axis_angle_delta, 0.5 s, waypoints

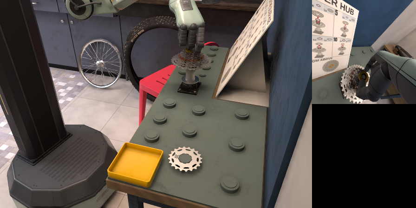R 678 122 144, 0 0 -100, 72 -69 0, 18, tips 23 30 129, 23 82 131, 8 52 80, -13 49 72. Camera 1033 -659 530, -44 69 -57, 85 52 -3

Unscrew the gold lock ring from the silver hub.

position: 0.0 0.1 -0.2; rotation: 0.00 0.00 1.00 43.3; gripper: 0.3; thumb: 0.1 1.6 -0.6; index: 0.3 -1.6 -0.7; middle: 0.0 0.1 -0.3; ring: 0.0 0.3 -0.4
